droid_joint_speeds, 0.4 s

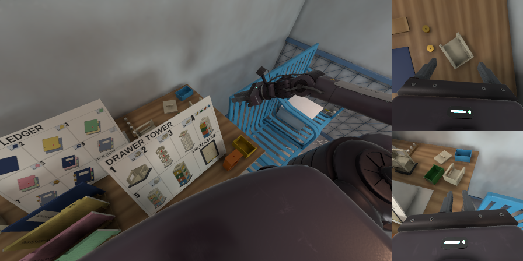R joints 98 105 -116 105 -28 20 -116, 482 -439 168, 67 42 -62, 53 -85 0, 22. L joints 84 76 -94 80 -78 -24 -1, 460 594 121, 5 41 -91, 100 -9 1, 98. Torso joints 751. Base. Camera 117 -34 650, 49 -26 -83, -47 -88 0

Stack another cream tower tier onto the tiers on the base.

[0.00, 0.00, -0.02, 0.00, 0.02, 0.00, 0.00, 0.80, 0.09, -0.56, -0.30, -1.15, -0.17, 0.58, 0.76, 0.11, 0.007, 0.000, 0.000, 0.000]
